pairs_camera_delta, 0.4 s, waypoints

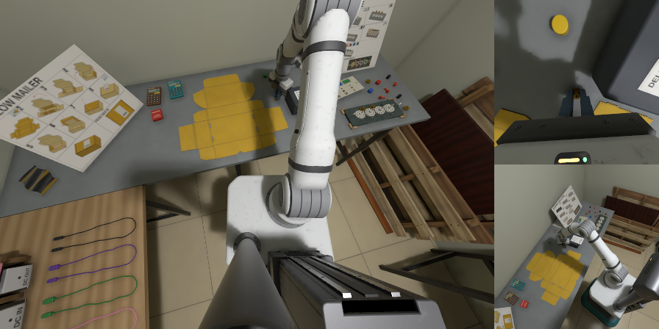R 158 -358 866, 0 37 93, 65 70 -28, 12. Base. Camera 696, 0 -36 -93

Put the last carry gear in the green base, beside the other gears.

position x=+0 y=-2 z=-5 grip=-12
